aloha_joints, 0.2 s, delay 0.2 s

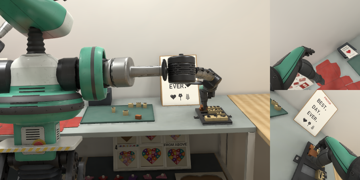R joints 87 107 -93 83 133 -30 -50, 431 -663 52, 23 -4 -97, 97 0 23, 11, tips 15 30 124, 15 66 125, 6 45 63, -10 43 56, -22 42 51. L joints 115 15 -55 73 58 -108 46, 587 51 401, 0 0 -100, -100 0 0, 96, tips 15 12 123, 21 -106 124, 4 -106 125, -13 -107 122, -28 -104 102. Torso joints 185. Base. Camera -1196 -367 551, 97 2 -25, 1 -100 -4
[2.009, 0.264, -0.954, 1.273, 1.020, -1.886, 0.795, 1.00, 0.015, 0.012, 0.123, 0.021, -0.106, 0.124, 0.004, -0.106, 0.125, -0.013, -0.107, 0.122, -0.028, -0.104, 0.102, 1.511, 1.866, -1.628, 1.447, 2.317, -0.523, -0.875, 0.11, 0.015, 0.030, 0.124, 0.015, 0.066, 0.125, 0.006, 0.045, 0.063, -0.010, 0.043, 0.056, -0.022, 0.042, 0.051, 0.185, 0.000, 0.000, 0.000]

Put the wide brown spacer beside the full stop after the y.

[2.008, 0.264, -0.954, 1.273, 1.020, -1.886, 0.795, 1.00, 0.015, 0.012, 0.123, 0.021, -0.106, 0.124, 0.004, -0.106, 0.125, -0.013, -0.107, 0.122, -0.028, -0.104, 0.102, 1.516, 1.835, -1.672, 1.407, 2.348, -0.507, -0.920, 0.00, 0.015, 0.040, 0.121, 0.017, 0.055, 0.122, 0.006, 0.045, 0.063, -0.010, 0.043, 0.056, -0.022, 0.042, 0.051, 0.185, 0.000, 0.000, 0.000]
